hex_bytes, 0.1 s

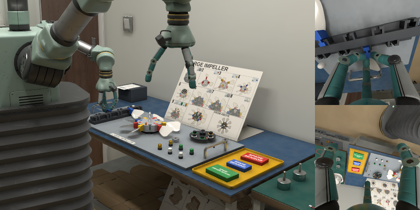R 57 242 1144, 0 100 0, -45 0 89, 142, tips 0 -82 147, 71 41 147, -71 41 147. L -233 532 1833, -1 100 3, -51 3 -86, 7, tips 0 16 146, 9 -7 145, -4 -6 145. Base. Camera 584, 0 27 96, 100 0 0

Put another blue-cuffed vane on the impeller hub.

80080080080080080000080080080080080080080080080081380C7327FD7FF7C8FFD800800800800800800800800800800800800
